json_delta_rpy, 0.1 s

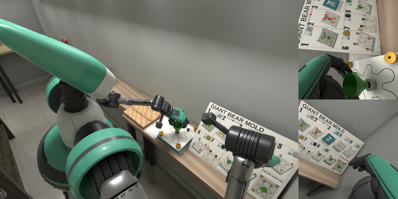R 338 -400 369, 0 0 -100, 100 0 0, 96, tips 15 -12 123, 21 106 124, 4 106 125, -13 107 122, -28 104 102. L 469 -4 130, 26 26 -93, -71 70 0, 49, tips 15 -14 125, 23 -79 126, 6 -78 125, -10 -43 57, -22 -41 52. Base. Camera -12 -479 810, 42 68 -60, 83 -55 -3

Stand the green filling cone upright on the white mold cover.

{"left": {"position": {"x": 0.2, "y": -0.4, "z": -1.8}, "grip": 0.36}}
